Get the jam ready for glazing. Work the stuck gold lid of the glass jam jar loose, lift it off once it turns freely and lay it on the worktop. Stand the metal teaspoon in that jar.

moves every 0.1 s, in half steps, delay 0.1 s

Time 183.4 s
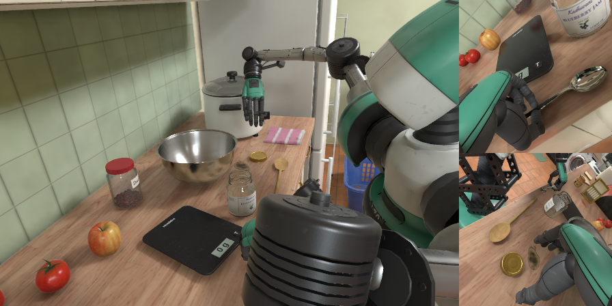C526 R518588513500600500496500400087t515495624i521596627m504598626r487598622l472598606e581538489 L507626383494600503592506461000t517465606i519446608m506456569r490459561l478460555e512542297

L500470500
L500462500t501496498r500500499
L500458500e513476489
L500472500e510482493
hold
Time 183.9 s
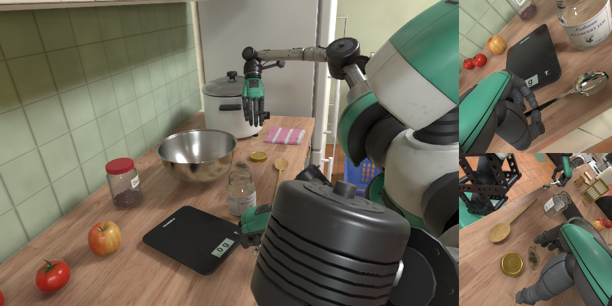C526 R518588513500600500496500400087t515495624i521596627m504598626r487598622l472598606e581538489 L507616383494600503592506461000t517465606i519447607m506456567r490459560l478459555e514538295

hold
hold
L500488504498502502500
L499474510496504504500
L497452518493508511500
L496432526491512515500e517458521
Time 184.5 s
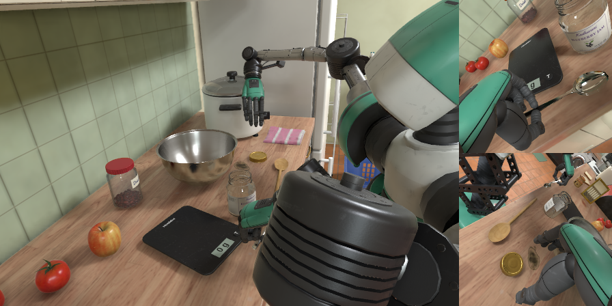C526 R518588513500600501496501400087t515495624i521596627m504598626r487598622l472598606e581538489 L507614384493600501591507459000t517465606i519447607m506456567r490459560l478459555e515536295

L494412534487516519500e524448526
L493400539486518523500e528446528
L493400541486518523500e528452528
L493404541486518523500e528456528
L493418539484520525500
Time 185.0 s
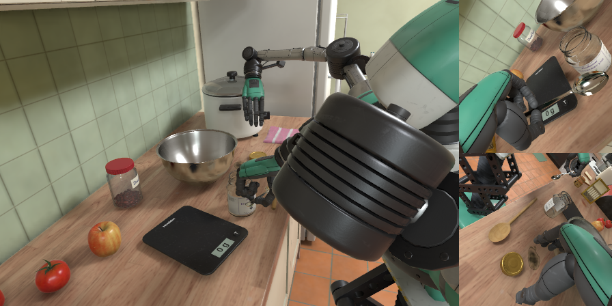C526 R518588513500600501496501400087t515495624i521596627m504598626r487598622l472598606e581538489 L505594391477597493583516447000t517465606i519447607m506456567r490459560l478459555e521524302

L492432537484522525500
L494452534484522525500
L494462532484522527500
L494472532484522529500
L494474532484522527500
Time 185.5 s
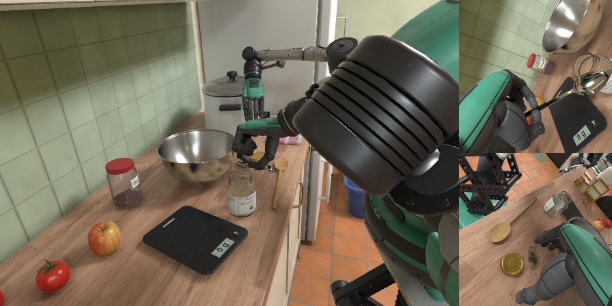C526 R518588513500600501496501400087t515495624i521596627m504598626r487598622l472598606e581538489 L502575402452586485566524429000t517465606i519447607m506456567r490459560l478459555e526516309

L494474530484522527500t501495497i500502500e520482525
L494474530484522527500
L494474530482522527500
L494474530482522527500
L494476528484522527500
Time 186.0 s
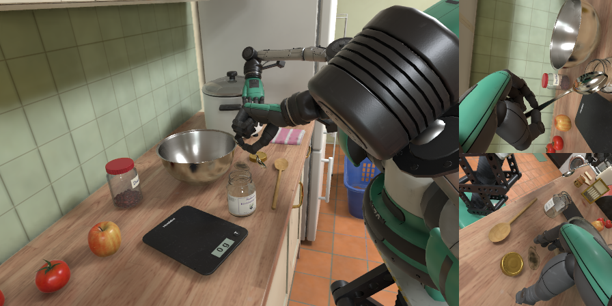C526 R518588513500600501496500400087t515495624i521596627m504598626r487598622l472598606e581538489 L499568410430569485544525414000t517464606i519446608m506456567r490459560l478459555e530512316

L494478528484522527500
L492484533482522527500
L492490537482524527500e489512519
L491500539484524527500e477524520
L489510539484522527500e467536522
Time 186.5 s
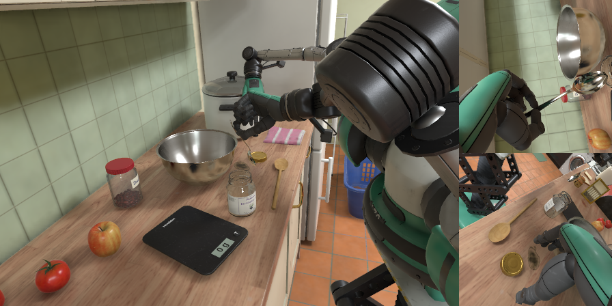C526 R518588513500600501496501400087t515495624i521596627m504598626r487598622l472598606e581538489 L497562419412547491520518404000t517464606i519446608m506456567r490459560l478459555e532512321

L488514537486520525500e467538522
L490514535487518521500e469538518
L492510525491512515500e477530514
L497508514495508510500e482522507
L498502506e492510503
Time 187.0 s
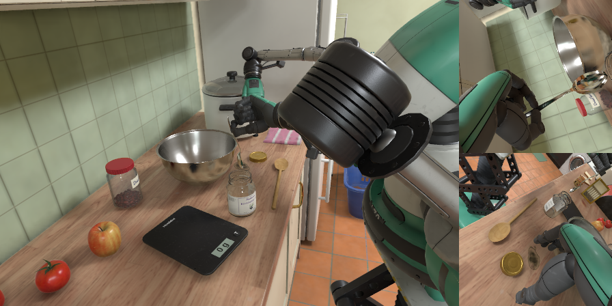C526 R518588513500600500496500400087t515495624i521596627m504598626r487598622l472598606e581538489 L494564428404529501501508400000t517464606i519446608m506456567r490459560l478459555e524520326

Le498504500
L500500500500500500500
hold
hold
L502508498e492510501
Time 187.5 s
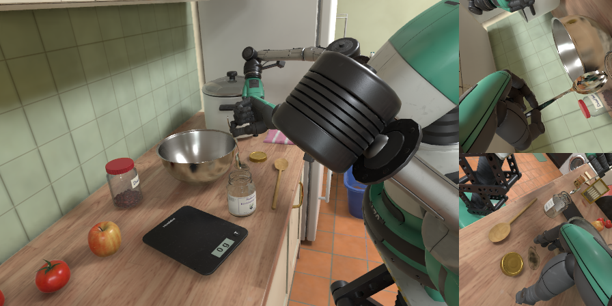C526 R518588513500600500496500400087t515495624i521596627m504598626r487598622l472598606e581538489 L494565429404526503499507400000t517464606i519446608m506456567r490459560l478459555e523522326

L502520498e482524503
L502540500e468546506
L502556500e459568509
L502566500e457580509
L504568500e463584511
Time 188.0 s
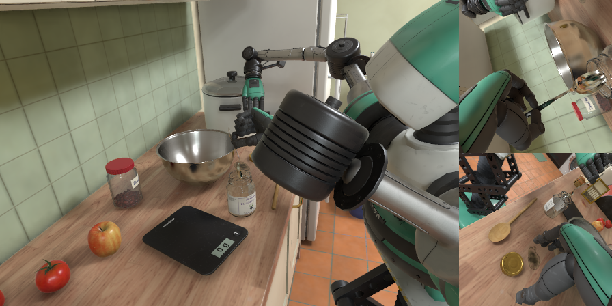C526 R518588513500600500496500400087t515495624i521596627m504598626r487598622l472598606e581538489 L494574429404527502499507400000t517464606i519446608m506456567r490459560l478459555e517530327

L508564499e471578510
L510560499e478570507
L512550499e485564509
L512548499e486562505
L510538499e490554503
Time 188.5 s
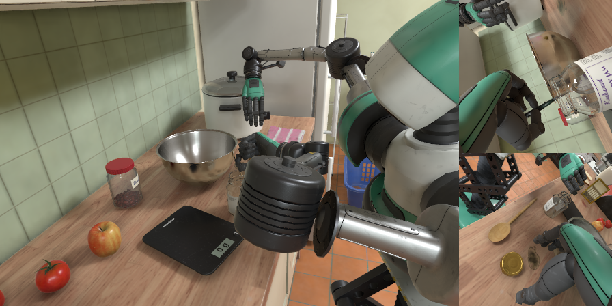C526 R518588513500600500496500400087t515495624i521596627m504598626r487598622l472598606e581538489 L496589429404526502500507400000t517464606i519446608m506456567r490459560l478459555e510550329

L506530500e494540502
L502518500e496526498
L502512500e496524496
L500506500498500500500e498516498
hold
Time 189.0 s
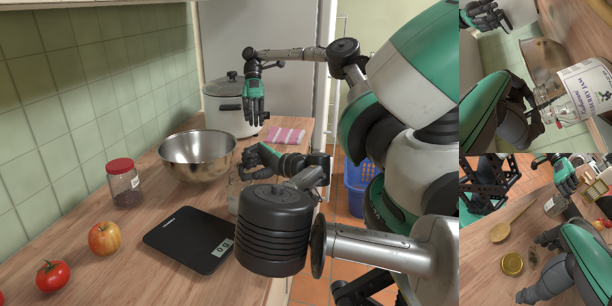C526 R518588513500600500496500400087t515495624i521596627m504598626r487598622l472598606e581538489 L497595429404526502499507400000t517464606i519446608m506456567r490459560l478459555e508560329

Lt501496498i501504498
hold
Lt501497499i501503499
L502498500t500499500i500501500e498508496
Lt499500500i500499500e498516496
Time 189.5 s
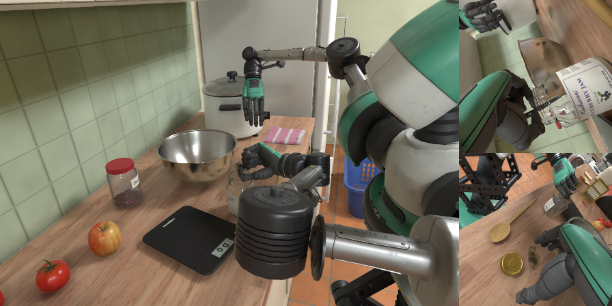C526 R518588513500600500496500400087t515495624i521596627m504598626r487598622l472598606e581538489 L497595429404526502499506400000t518465606i519447608m506456567r490459560l478459555e508561329

L504498498t500501500i500498500e498520496
L506498498t500502500i499497500e498520496
L508498499t500503500i499497500e498522498
L510496499t500507500i499491499m500500502r500500502l500500501e500522500
L514494501t499511500i498487499r500501503l500500502e500520502
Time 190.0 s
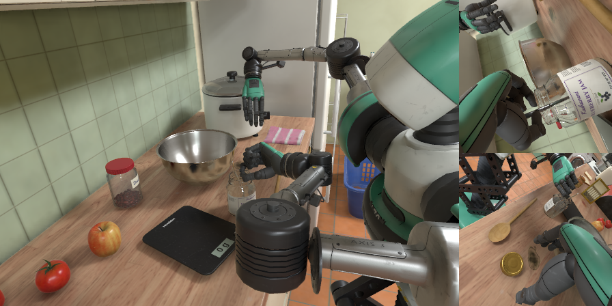C526 R518588513500600500496500400087t515495624i521596627m504598626r487598622l472598606e581538489 L498595429404526502499506400003t517467606i518443608m506456568r490459560l478459555e508566329

L518490499t499514502i498484500m500500502r500502503e500518500
L524486498t498511501i498487500m500501505r500501503l500500502e502526504
L528476500t499506500e502530504
L530472500t499502499r500500502e505530510
L520478501t501500499r500499502l501502502e503518508
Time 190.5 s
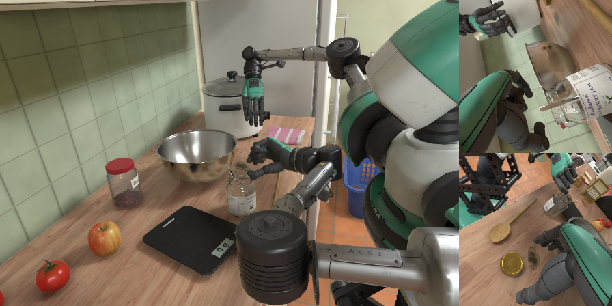C526 R518588513500600501496501400087t515495624i521596627m504598626r487598622l472598606e581538489 L504591429404526502499507400028t516483607i516424608m506457574r490460565l478459558e509572330

L508490499
Ll501501501
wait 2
L500492498500502500500
L500480496500504500500
L500462494500506500500
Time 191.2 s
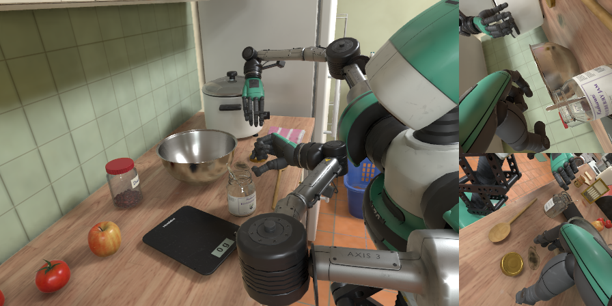C526 R518588513500600500496500400087t515495624i521596627m504598626r487598622l472598606e581538489 L506589429404526502499507400028t516483606i516423608m506457574r490460566l479461559e509574330

L501448490500510500500
L501436482500516500500
L498430470500520500500
L497430462502522500500
L497434458502524500500e495474422
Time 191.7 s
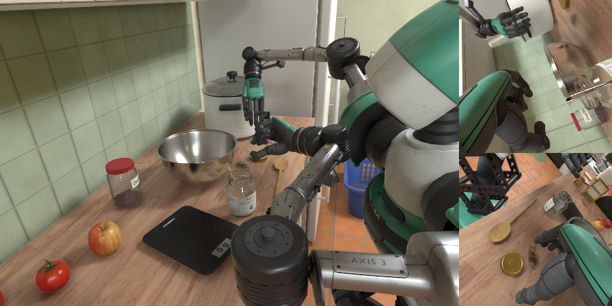C526 R518588514500600500496500400087t515495624i521596627m504598626r487598622l472598606e581538489 L506577426404526512490506401028t516483606i516423608m506457574r490460566l479461559e507569322

L498450466500520500500
L499468478500514500500
L499486490
hold
hold
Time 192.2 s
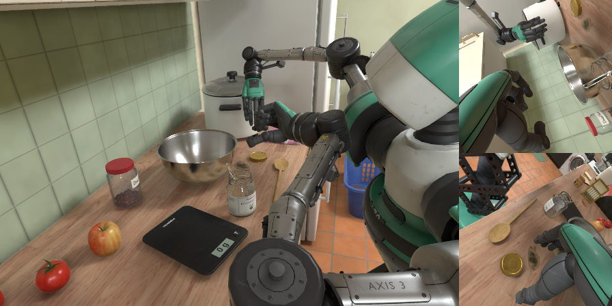C526 R518588513500600500496500400087t515495624i521596627m504598626r487598622l472598606e581538489 L505564418408526528473507404028t516483606i516423608m506457574r490460566l479461559e506565308

hold
hold
hold
hold
hold
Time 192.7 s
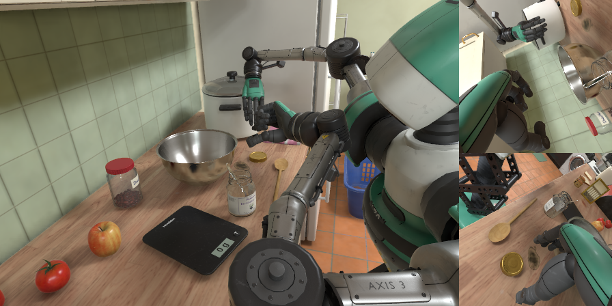C526 R518588513500600500496500400087t515495624i521596627m504598626r487598622l472598606e581538489 L505564419407526528473507404028t516483606i516423608m506457574r490460566l479461559e506565308

hold
hold
hold
hold
hold
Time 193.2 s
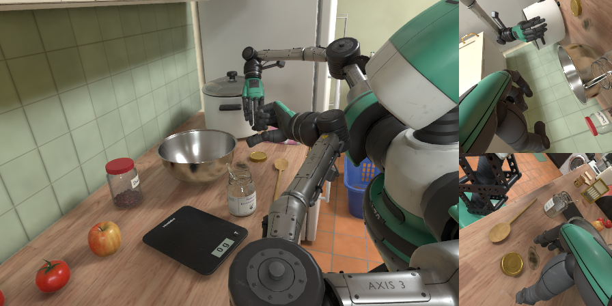C526 R518588513500600500496500400087t515495624i521596627m504598626r487598622l472598606e581538489 L505564419407526528473507404028t516483606i516423608m506457574r490460566l479461559e506565308

done
